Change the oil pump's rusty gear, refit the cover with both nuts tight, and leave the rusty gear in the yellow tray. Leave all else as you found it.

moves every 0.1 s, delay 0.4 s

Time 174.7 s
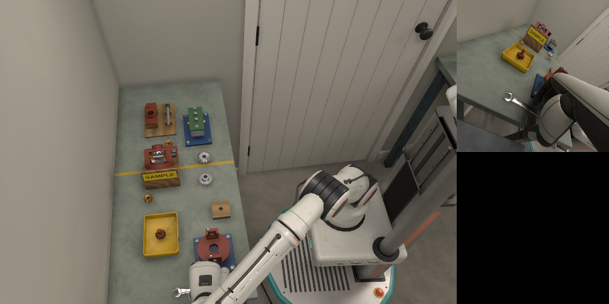C555 R471786322500600503496497600010t524544655i525588656m508561605r486557594l470556584e552703357

hold
Rt500503500i500499501
R501502503498499499500t500505500i500496501
R502500503t500505500
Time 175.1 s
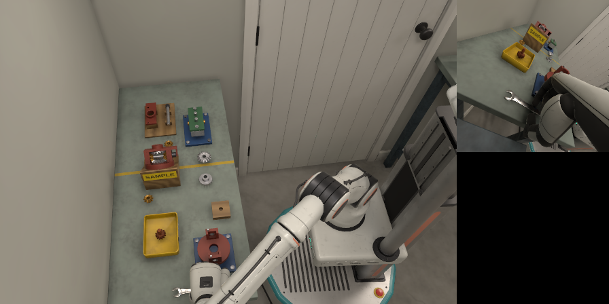C555 R472787321499600504497496600009t524544655i525588656m508561605r486557594l470556584e552704356

R502500502t500504500i500496500
R502500502t500503500i500495500
R501499502i501495500
R501498501t500503500i501495500
R501497500t500503500i501495500
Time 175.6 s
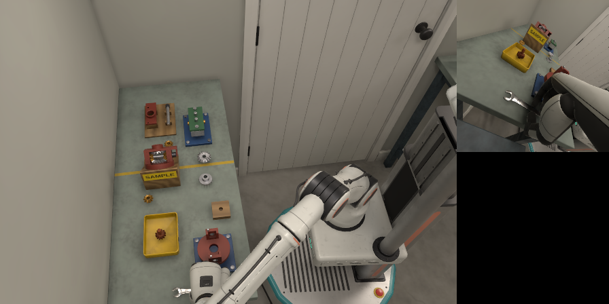C555 R472787322500600504496496600003t524549655i525585657m508561605r486557594l470556584e552703357

R501495500t500499500i500499500
R501494500t501503498i501496498m500501499r500500499l500500499
R501493500t501506496i501494495m500500496r500500496l500500496
R501491500t501510496i501491495m501500495r500500496l501500496
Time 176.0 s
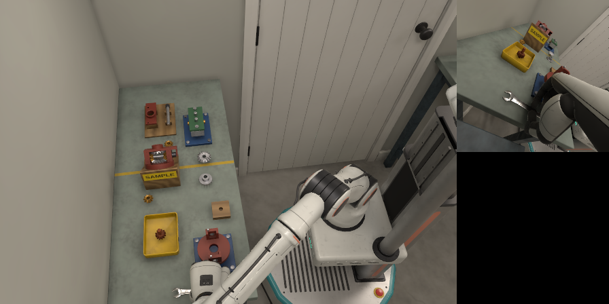C555 R472787322500600503496497600000t524552655i526580657m508561605r486557594l470556584e552703357

R501489499m500500495r500500496l501501496
R501487499t499500502i499499503m500500505r500500504l500500504
R500486499t500501502
R501485499t500503501
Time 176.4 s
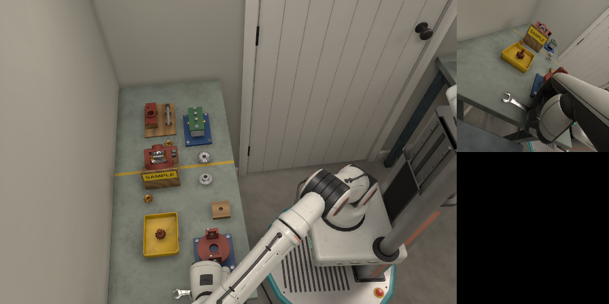C555 R472785322500600503496497600000t525556653i527575654m509562602r486557591l470556582e553702357

R501486499t500502499i500497499m500501501r500501500l501500500
R501491500t500502498i501497498m500501497r500501496l501500497
Rm500500496r500500496l501500496
Rt500502499m500500495r500500496l500500496
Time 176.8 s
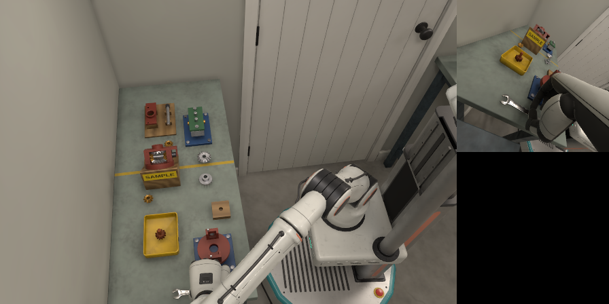C555 R472779321500600503496497600000t524557655i526575657m509561605r486557594l470556584e553702357

Rr500500497
R500505501t500499500i499502500m500500499r500500499l500501500
R500511502t500492501i498509500m500500503r500500503l500500502
R500514502t500488502i498514500l501499503
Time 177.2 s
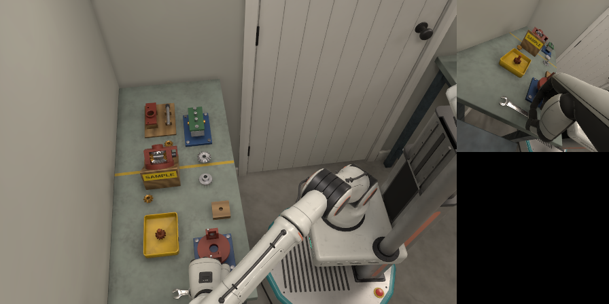C555 R472776321500600503496497600000t524557654i527574656m509562602r486557590l470556581e553702357

R500513502t500490500m499500503r500500503l501499503
R500513502m499500503r500500503l500500503
R500512502m500500503
R500509502
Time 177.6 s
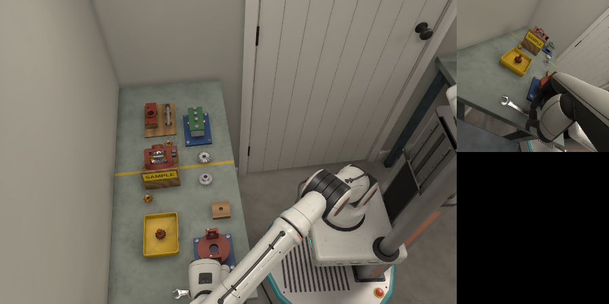C555 R472780321500600503496497600000t524552655i526580656m509562601r486557590l470556581e552702357

R501507502
R501504501
hold
hold
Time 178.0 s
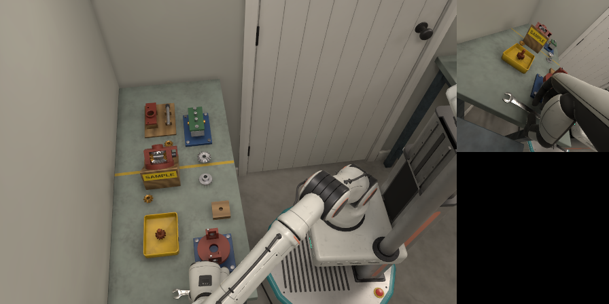C555 R471785321500600503496497600010t524544655i525589657m509561605r486557594l470555585e552703357

Rt500504500i500498500
R501501501499499500500t500506500i500496500
hold
Rt500503500i500496501
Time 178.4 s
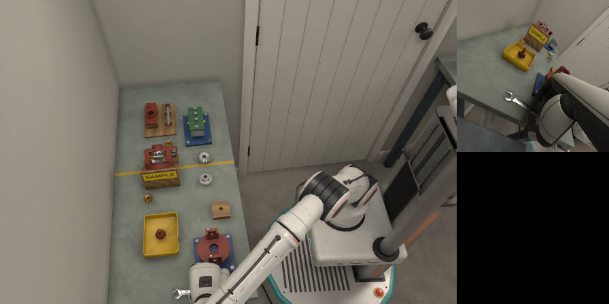C555 R471787321500600503496497600009t524544655i525588656m509561605r486557594l470555585e552703356

Rt500502500i500496501
Rt500502500i500495500
Rt500503500i500500499
Rt500504500
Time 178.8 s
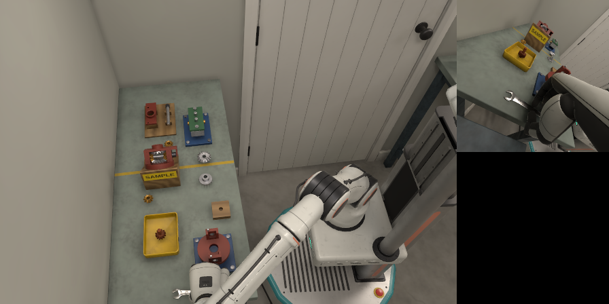C555 R472787321500600503495497600002t524550655i525584656m509561605r486557594l470555585e552703357

Rt500499500i500499500
Rt501501498i501495499m500500498r500500498l501500498
Rm500500496r500500496l501501497
Rt501503498m500500496r500500496l501500496
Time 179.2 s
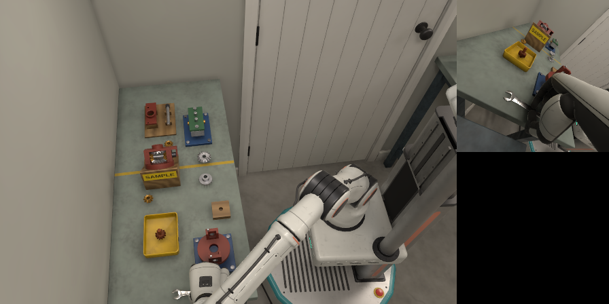C555 R472787321500600503495497600000t524553655i526582656m509562606r486557594l470555585e552703357

R500498501m500500496r499501496l500501497
R500497501t500504499i500497499m500500497l500501497
R501497501m500500497r500501498
R501496501t500505498i500496498m500501497r500501498l500500498
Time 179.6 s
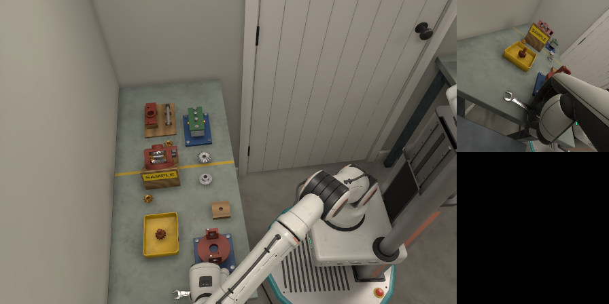C555 R472787321500600502495498600000t525552654i526580656m509562602r486557590l470556582e552703357

R501495501i501494498m500501497r500501497
R501494500t500506497i501494497m500500497l500500498
R501494500t500507497i501493497m500500497r500501497l501501498
R501492500
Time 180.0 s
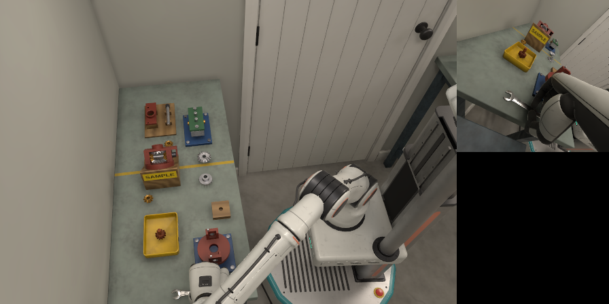C555 R471787321500600502495498600000t525552655i526580657m509562598r486558587l470557579e552703357

R501489500t501508497i502492496m500501498r500501497l500501498
R501486500i502491495m500501497l500501498
R501485500t500508496i502490494r499501497l500501498
R501485500
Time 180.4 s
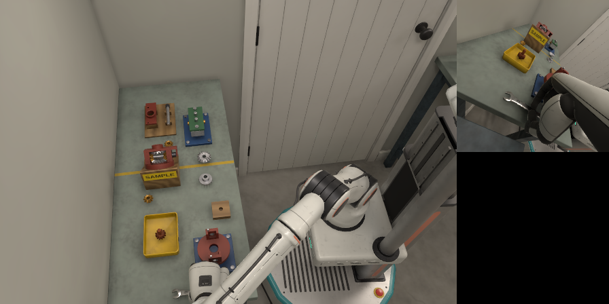C555 R471784321500600502495498600000t525553654i526580657m509563594r486559584l470558576e552703357

R501486500m500500498l500500498
R501491500
hold
Rr500501499
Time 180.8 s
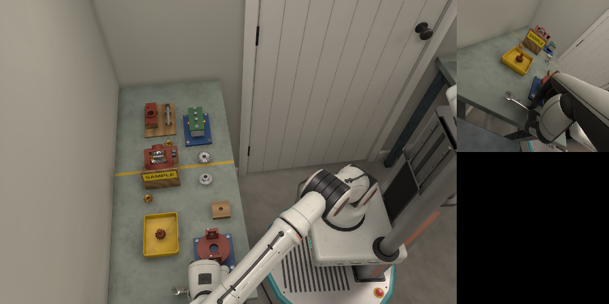C555 R472778320500600502495498600000t525553654i526580658m509564591r485560581l469559574e553702357

hold
R501497501
R501487501
R500475501
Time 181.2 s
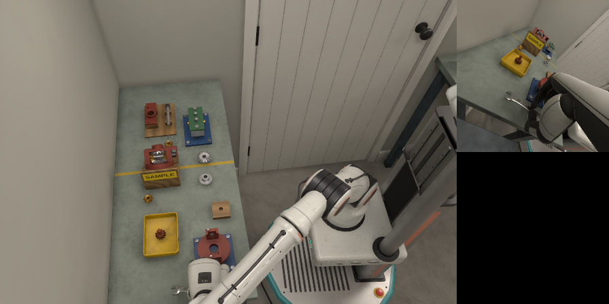C555 R472776320500600502495498600000t525553654i526580658m509564589r485561580l468559572e553702357

R501463501
R501456505
R500457517500498500500
R499465530500495500500
R498480542500494500500
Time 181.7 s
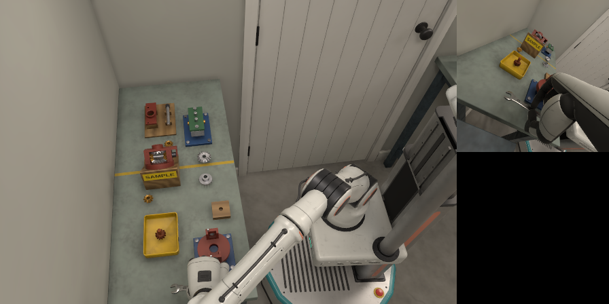C555 R471769320500600503495497600000t525553654i526580658m509564589r486561580l468559572e553702358

R498492549500493500500
R498498553501493500500
R499498551501493501500
R498499551501493501500
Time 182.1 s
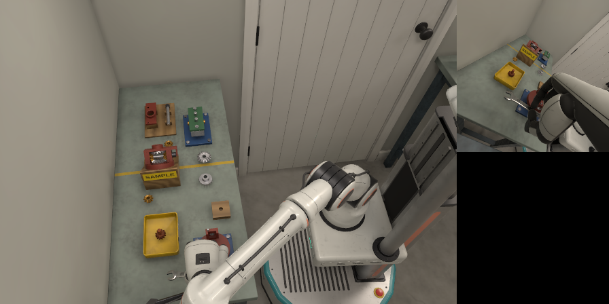C555 R471753329500600502490498599000t525553654i526580658m509564589r486561580l468559572e558694366

R498499551501493501500
R498499552501493501500t499508497i502489493l501501500
R498498552500493501500
R497499553500493501500
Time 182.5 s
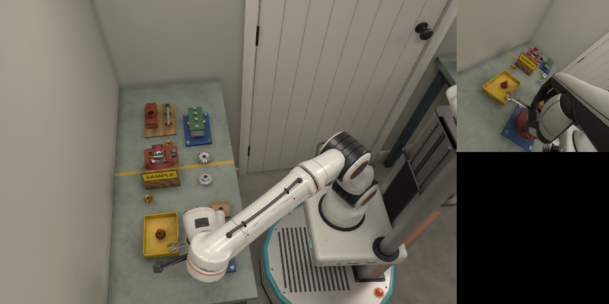C555 R470752351500600502479498598000t525553654i526580658m509564589r486561580l468559572e567685380

R498503551501493501500
R498513546501493501500
R498524541501494501500
R499535533501496501500
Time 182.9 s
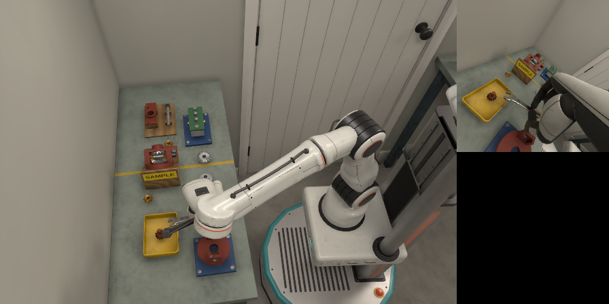C555 R468752373499600501468499595000t525553655i526580657m509564589r486561580l469560572e577680391

R499543526501497501500
R499545521501497501500
R500541518501498501500
R500534512501499501500
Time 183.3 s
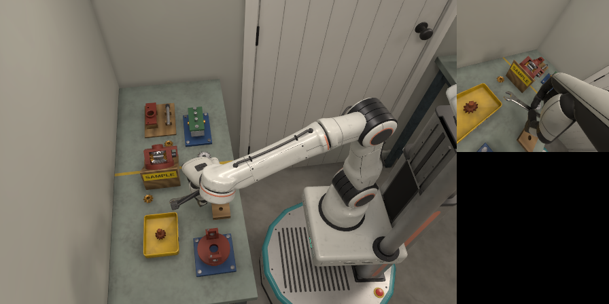C555 R467760392499600501459498591000t525553655i526580657m509564589r486561580l469560572e583678396

R500527506
R500521502
R501515501
R501508500
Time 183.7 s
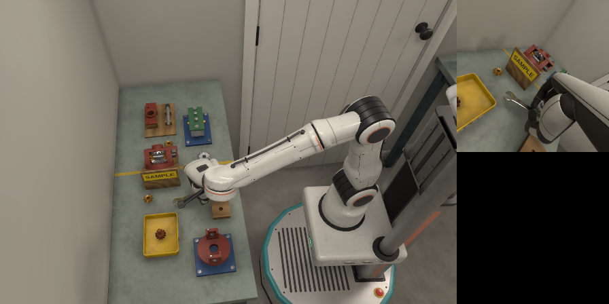C555 R467779401499600502455498589000t525553655i526580657m509564589r486561580l469560572e580679396

R501502500
Rt499505498i502493497m500500501l501499501
Rt499503499i501495498m500499503r500499503l501498503
Ri501496498r500499502l501499502
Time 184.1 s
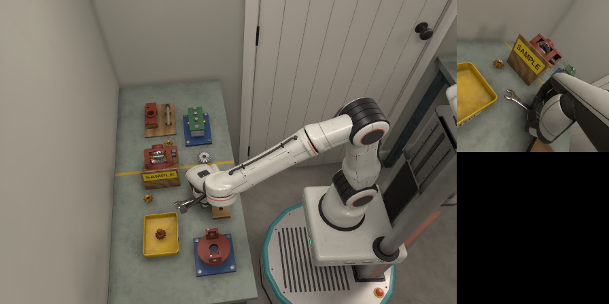C555 R466787402498600502455497589000t525552655i526579656m509564589r486561580l469560572e578679396

Rt500501499i500499499m500500499r500500499l500501500
Rt500499500i500501500l500501498
Rm500501498r500501498l500501498
Rt500498500i499502500
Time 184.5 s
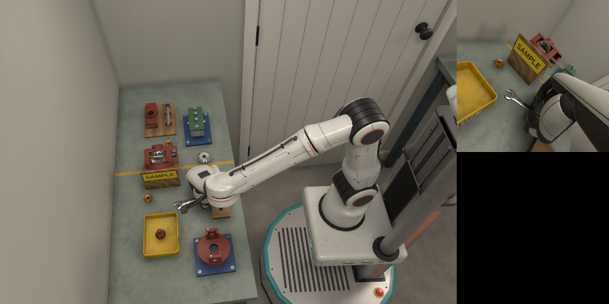C555 R466787402498600502455497589000t525552655i526579656m509563592r486560582l469558574e578679396

Rt500497500i499503500
Rt500493501i499507500m500499502r500499502l501499502
Rt500491500i499509500m500499508r500498506l500499502
R500499500t499492501i499506500m499499508r500498505l501497507
R500497500t500494500i500502500m499500509r500496506l501498504
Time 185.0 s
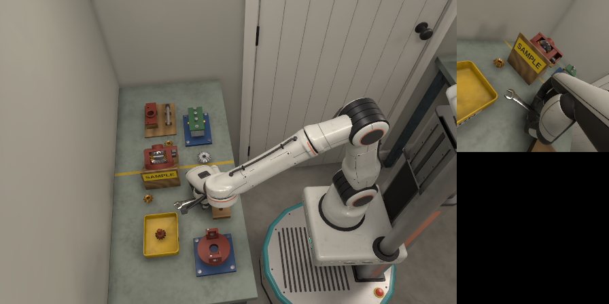C555 R466788402498600502455497589001t525550655i526582656m509564590r486561580l468560572e578679396

R501496500t500497500m500499508r500497505l501498507
Rt500501500m500500503r500498505l501499506
Rt500504500m500500503l501499505
Rm500500502r500500503
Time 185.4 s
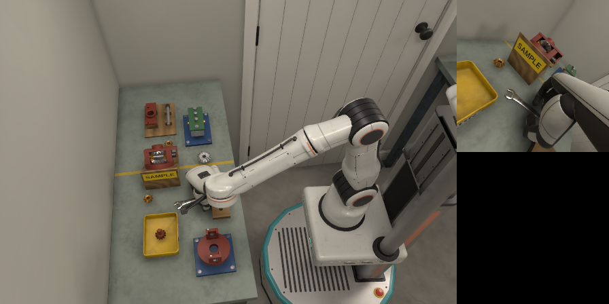C555 R466787402498600502455497589014t524541655i525590656m509562599r486558586l469556578e577679396

Rr500501502
Rr500501502l500500501
hold
hold
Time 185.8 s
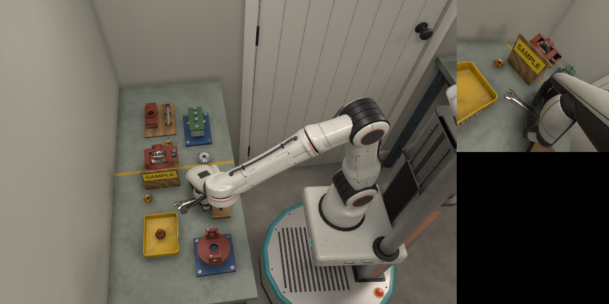C555 R466787402498600502455497589011t525543655i525590656m509561604r486556592l470555584e578679396

R500500500
hold
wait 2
R501499500500503500500
R501500500500507500500
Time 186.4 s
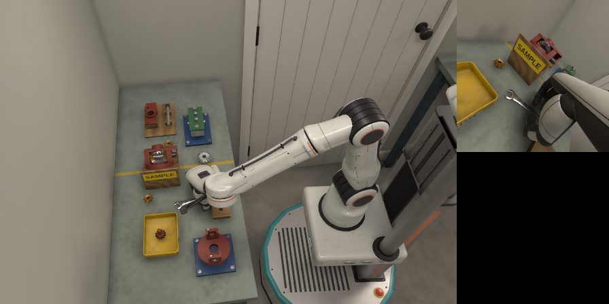C555 R466787402498600502455497589010t525544655i525590656m509561605r486557594l469555585e578679396

R500503500500507500500
R499504501500505500500
R500503501500503500500
Rt500501500i500499500
Rt500503499i500497499m500500497r500501497l501501497
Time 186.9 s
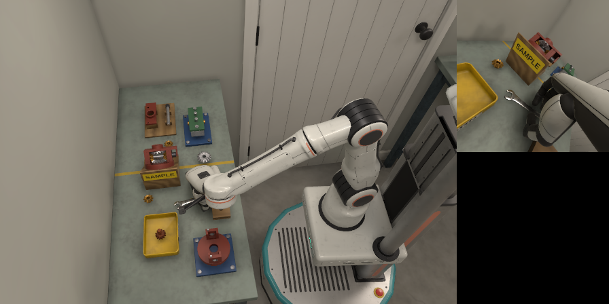C555 R466787401498600502461497592010t525544655i525590656m509561605r486557594l469555585e575680395

Rt501505499i501496499m500500495r500500496l501501496
Rt501505499i501495499r500500496
Rt501506498i501494498m500500495r500500496l501501496
Rt500506498i500494498m500500496r500500496
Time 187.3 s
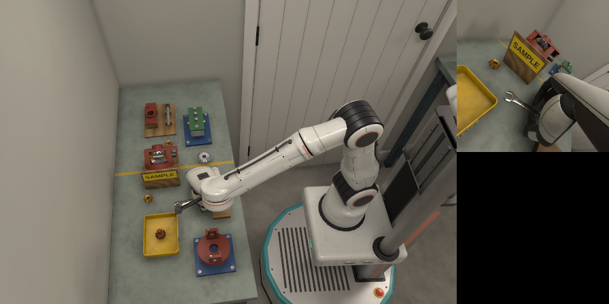C555 R466788402498600502464497593009t524545654i525589656m509561605r486557593l470555585e574680394

Rt500505499i500495499m500500496r500501496l501501497
R501499501t500503500i500498500m500500496r500501496l500501497
R501498501t500500501i500500501m500501497r499501497l500501497
Rt500501501i500499501m500501499r499502499l500500499
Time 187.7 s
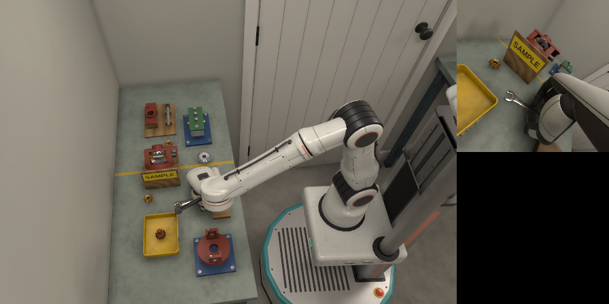C555 R466788402498600502464497593000t525551652i526582654m509561598r486557588l470557579e574680394

R501497500m500501502r499501501l500499501
R501496500t500502500i500498500m500500503r500501502l500499502
R500495500m500500503r500500502
R500494501t500503499i501497499l501500501
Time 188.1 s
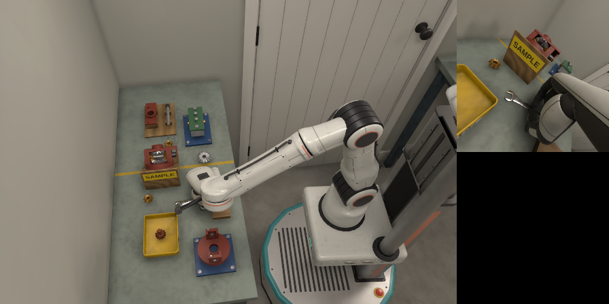C555 R466788402498600503464497593000t525552653i526582655m509562593r486558583l470558575e574680394

R500491501t500504499i501496499l501500500
R501489500m500500499r500501499l501500499
R501486500t500505498i501494497m500500498r500501498
R501485500t500506498i501493497m500501497r500501498l500501498
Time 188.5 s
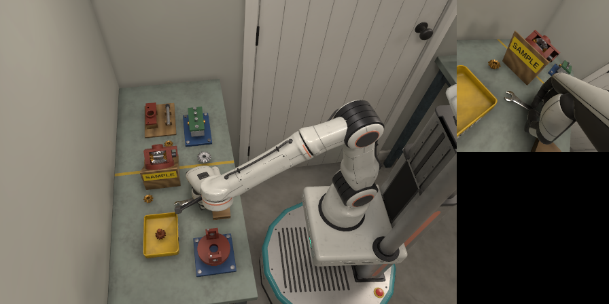C555 R466787402499600503464497593000t525553654i526582656m509562596r486559586l469557577e575680395

R500486501m500501497r499501498l500501498
R501488501t500507497i501492496m500501497r499501497l500501498
R501493501
Rt500508496i501491495m500500498r500501498l500501498
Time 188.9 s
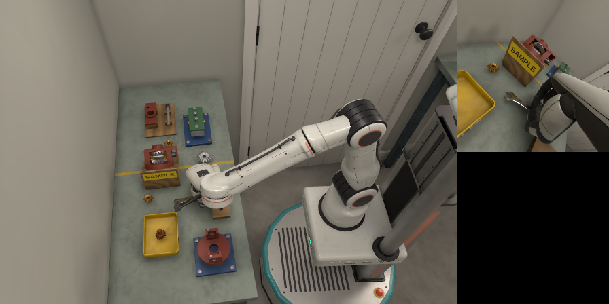C555 R466782401498600503464497593000t525554654i526581656m509562595r486559584l470557577e577679395

hold
R500499500
R501500500i502491495m500501498r500501498l501500499
R501509500
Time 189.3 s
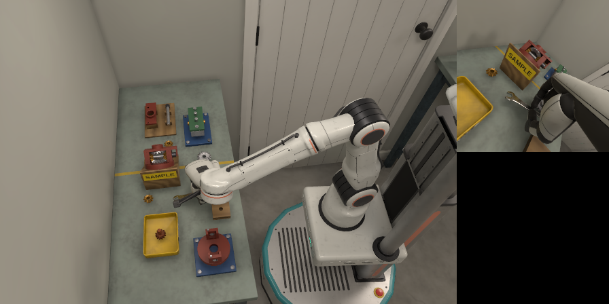C555 R466778402498600503464497593000t525554654i526581657m509564591r485560581l469559574e578679395

R501519501
R501521501
R501516501
R501509500
hold
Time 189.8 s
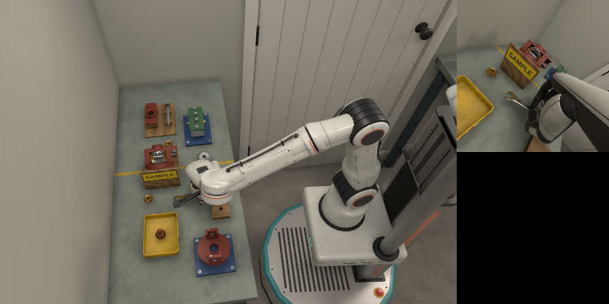C555 R466781401499600503464497593000t525554654i526581657m509564589r486561580l469559572e576680395

hold
hold
Rt500504498i501496498
Rt500501500i500499500
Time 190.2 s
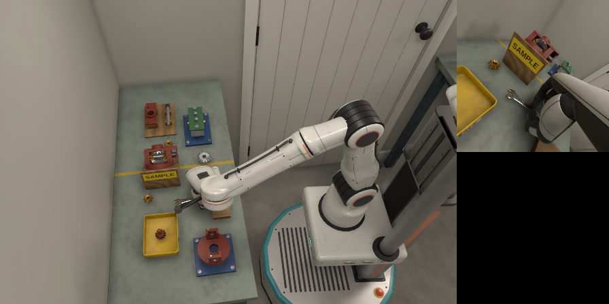C555 R466787401498600503464497593000t525554654i526581657m509564589r486561579l469559572e575680395

Rt500499500i500501500
Rt500498500i500502500
Rt500497500i500503500
Rt500497500m500500501r500500501l500500501
Ri499502500m500499507r500500504l500499502
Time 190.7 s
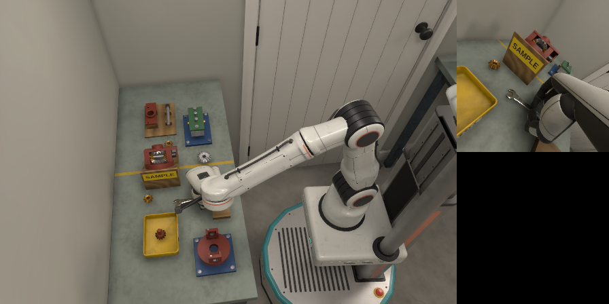C555 R466787401498600503464497593000t525553655i526581657m509564589r486561579l469559572e575680395

R501498501t499498500m500499508r500496508l501497507
Rm500500508r500498505l501498504
Rm499501505r500496506l501498507
Rm499500503r500498505l501499506
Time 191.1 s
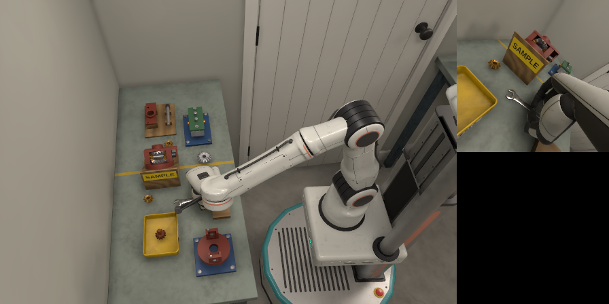C555 R466787401498600503464497593003t525550655i526584657m509564590r486561580l469559573e575680395

Rm500500503
R500500500500501500500m500500503r500500503l500500503
R501500500500506500500m500500503r500501502
R502500499500510500500m500500502r500501502
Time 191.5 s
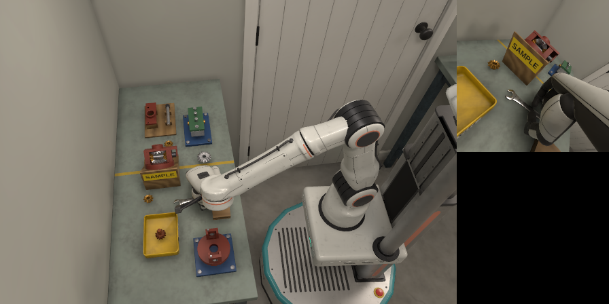C555 R466787402498600503464497593005t524549655i525585657m509564599r486557589l469556581e575680395

R501501499500507500500m500499502
Rm500499502
R501500501m500499502
hold
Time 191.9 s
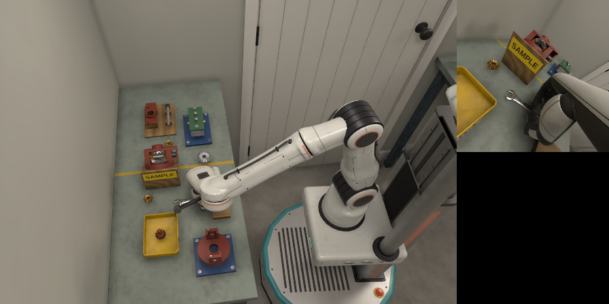C555 R466787401498600503470497595005t524548655i525586657m509563602r486557593l469555585e573681394

hold
hold
Rt500505500i501495500
hold
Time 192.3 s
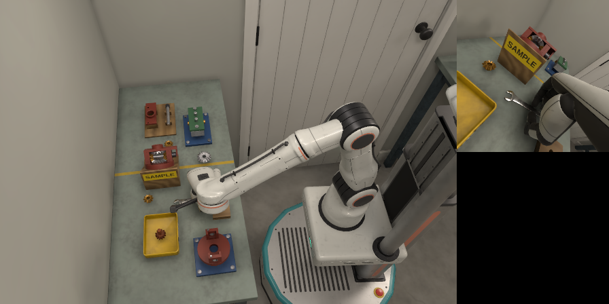C555 R466787401499600503474497596004t524548655i525586657m509562605r486557594l469556585e572681394

Rt500504500i500494500
Rt500503500i499501499
Rt500500499i500498498l501500499
Rt501502498i501496498m500500497r500500497l501500497
Rm500500496r500500496l501500496
Rt501503498m500500495r500500496
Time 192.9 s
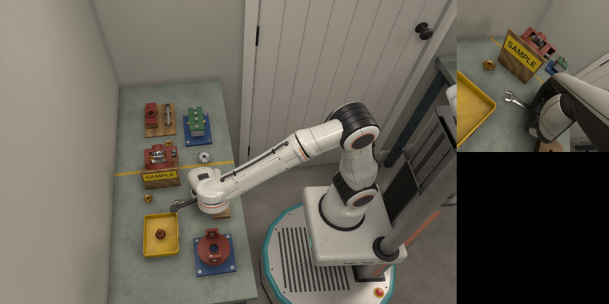C555 R466787401499600503474497596000t524553655i526581657m509562605r486557594l469556585e572681394

Rt500505498i500496498m500500496r500501496l500501497
Ri500495498m500500496r500501496l500501497
Rt500506497i501495498m500500496r500501496l500501497
Rt500507497i501494498m500500496r499501497l500501497
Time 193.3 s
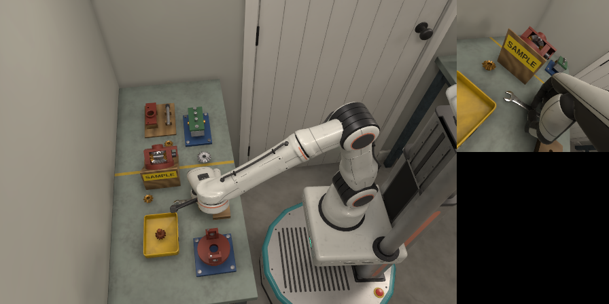C555 R466787401499600503474497596000t525552655i526580656m509562602r486557590l470556581e572681394

hold
Rt500508496i501493496m500501497r499501497l500501497
R501499500t501509496i502492496m500501497r500501497
R501498500
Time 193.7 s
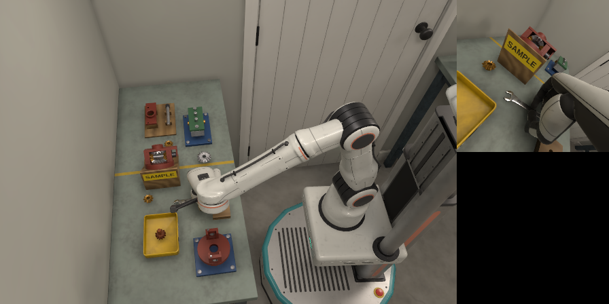C555 R466787401499600503474497596000t525552655i526580657m509562596r486558585l470557578e572681394

R500497501t501510496i502491496m500501497r500502498l500501498
R500496501
R501495501
R501494500
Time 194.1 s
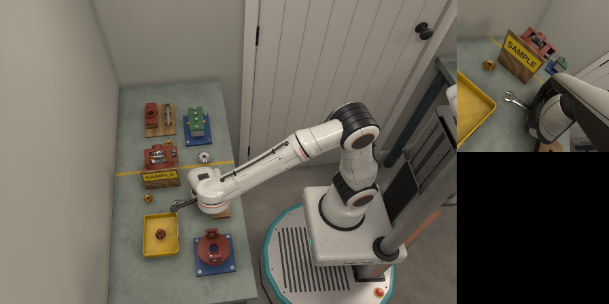C555 R466787401499600503474497596000t525552655i526580657m509563592r486559582l469558574e572681394

R501493500
R501491500m500500499r500501499
R501488501
R501486501
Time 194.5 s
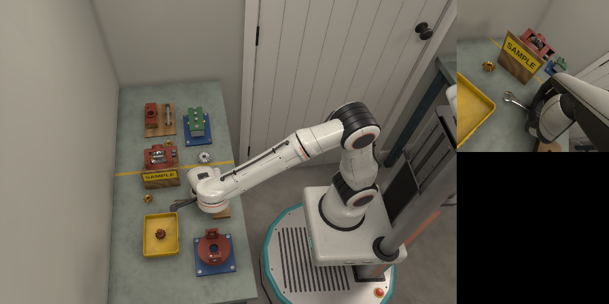C555 R466786401499600503474497596000t525553655i527580658m509564590r486561580l468559573e573681394

R500485501
R500486500
R501490500
hold
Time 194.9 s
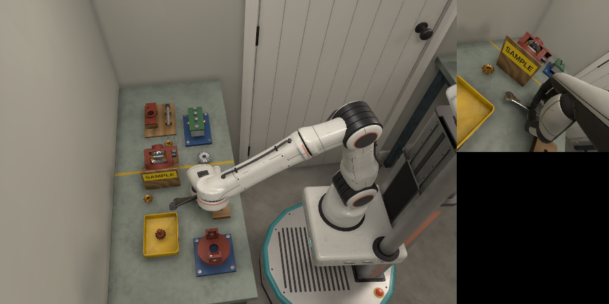C555 R466782401499600503474497596000t525554654i526581658m509564589r486561580l468559573e574680394

hold
hold
R501506501500497500500
R501512501500495500500
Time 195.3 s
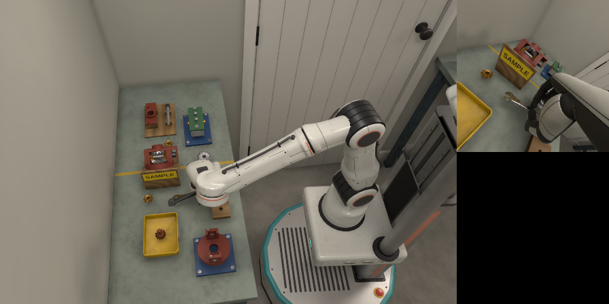C555 R466777401499600503474497596000t525554654i526581658m509564589r486561580l468559573e576680394

R501517500500493500500t499507496i501490493
R501518500500493500500
R501516500
R501511501499499501500
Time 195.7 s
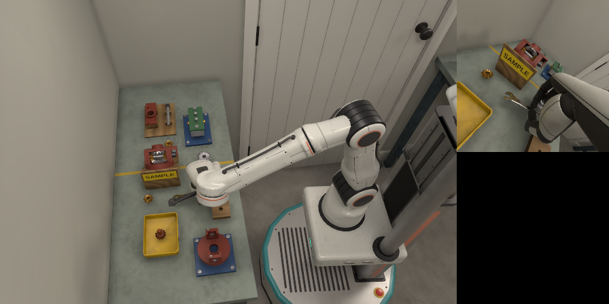C555 R466779401499600503471497596000t525554654i526581658m509564589r486561580l468559573e576680395

R501506501
hold
hold
Rt500504498i501495498
